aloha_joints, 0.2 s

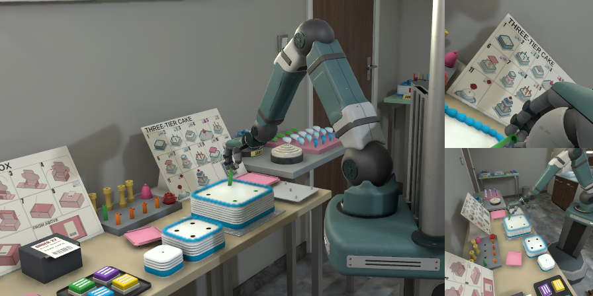R joints 50 27 118 -22 0, 456 -446 908, 21 -26 -94, 61 -72 33, 6, tips 15 36 124, 24 57 125, 7 57 125. Torso joints 570. Base. Camera 167 1212 1413, 18 -95 -25, -98 -18 -5
[0.870, 0.475, 2.064, -0.383, -0.004, 0.06, 0.015, 0.036, 0.124, 0.024, 0.057, 0.125, 0.007, 0.057, 0.125, 0.570, 0.000, 0.000, 0.000]

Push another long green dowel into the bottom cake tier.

[0.869, 0.485, 1.983, -0.219, -0.005, 0.00, 0.015, 0.042, 0.122, 0.024, 0.055, 0.125, 0.007, 0.055, 0.125, 0.570, 0.000, 0.000, 0.000]
